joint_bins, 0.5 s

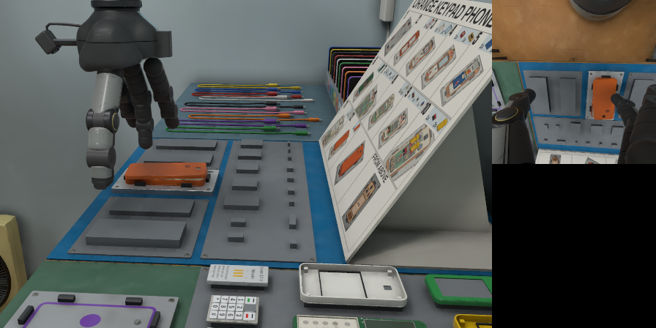R joints 27 45 17 110 -33 30 -74, 665 -164 76, 0 -6 -100, 4 100 -6, 142, tips 0 -84 177, 30 125 157, 0 81 178, -30 124 157. Torso joints 573. Camera 866 -776 293, -7 93 -35, 100 7 0

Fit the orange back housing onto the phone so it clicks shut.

125 131 134 124 128 130 123 183 128 136 128 128 128 128 128 114 128 128 128 128 128
